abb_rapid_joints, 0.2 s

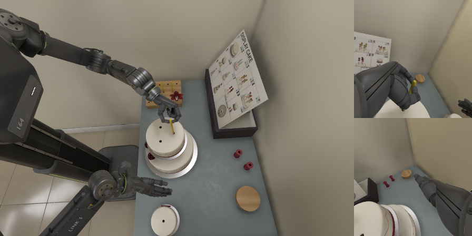R joints 11 52 -42 121 12 -59 129, 478 -185 287, 38 64 -67, 64 -71 -31, 25, tips 46 87 63, 23 121 81, 4 128 86, -15 122 82, -34 103 71. L joints 29 21 -41 101 36 -47 69, 552 -28 375, 3 -82 -57, -100 -7 4, 1, tips 14 -28 90, 16 -46 92, 5 -37 56, -8 -35 50, -17 -32 45. Torso joints 926. Base. Camera 597 -308 953, -3 46 -89, 100 -6 -7
T_ROB_R: MoveAbsJ [11.3,51.6,-41.6,120.8,11.7,-58.7,128.8], vmax, fine, tool0;
T_ROB_R: g_MoveTo 24.7;
T_ROB_R: Set_thumb [46.2,87.2,62.9];
T_ROB_R: Set_index [22.6,120.5,81.2];
T_ROB_R: Set_middle [3.8,128.5,85.8];
T_ROB_R: Set_ring [-14.8,121.8,81.8];
T_ROB_R: Set_little [-33.6,103.4,71.3];
T_ROB_L: MoveAbsJ [29.5,21.4,-40.8,100.9,36.3,-47.2,69.1], vmax, fine, tool0;
T_ROB_L: g_MoveTo 0.6;
T_ROB_L: Set_thumb [14.4,-28.0,89.9];
T_ROB_L: Set_index [15.6,-45.8,91.6];
T_ROB_L: Set_middle [5.4,-36.7,55.7];
T_ROB_L: Set_ring [-8.2,-34.8,50.2];
T_ROB_L: Set_little [-16.8,-32.1,45.4];
Set_torso [926.2];
Set_base [0.0,0.0,0.0];

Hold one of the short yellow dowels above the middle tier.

T_ROB_R: MoveAbsJ [11.3,51.6,-41.6,120.7,11.7,-58.8,128.8], vmax, fine, tool0;
T_ROB_R: g_MoveTo 24.6;
T_ROB_R: Set_thumb [46.1,87.5,63.0];
T_ROB_R: Set_index [22.4,120.9,80.8];
T_ROB_R: Set_middle [3.8,128.5,85.7];
T_ROB_R: Set_ring [-14.4,122.1,81.5];
T_ROB_R: Set_little [-33.3,102.7,71.8];
T_ROB_L: MoveAbsJ [29.2,21.6,-41.3,99.9,36.6,-45.7,68.9], vmax, fine, tool0;
T_ROB_L: g_MoveTo 0.0;
T_ROB_L: Set_thumb [14.7,-31.1,88.7];
T_ROB_L: Set_index [15.8,-43.0,90.1];
T_ROB_L: Set_middle [5.3,-36.7,56.4];
T_ROB_L: Set_ring [-8.4,-34.1,50.5];
T_ROB_L: Set_little [-16.3,-32.0,45.4];
Set_base [-0.1,0.2,0.0];
